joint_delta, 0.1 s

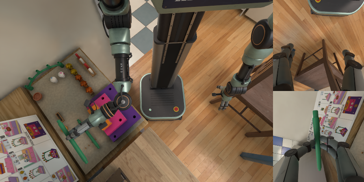R joints -25 2 94 -99 -58 -86, 376 -442 1027, 55 -84 -4, -29 -14 -95, 11, tips 0 -17 145, 12 12 146, -12 12 147. L joints -7 6 28 -2 -24 2, 144 334 624, -3 12 -99, -100 1 4, 126, tips 0 75 145, 12 -74 147, -12 -74 147. Torso joints 930. Base. Camera 386 -156 1592, -30 -6 -95, 1 100 -7

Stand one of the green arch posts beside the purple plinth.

R473491485383538467489t500505498i500495498m500496499 L500500500500500500500 B500500500
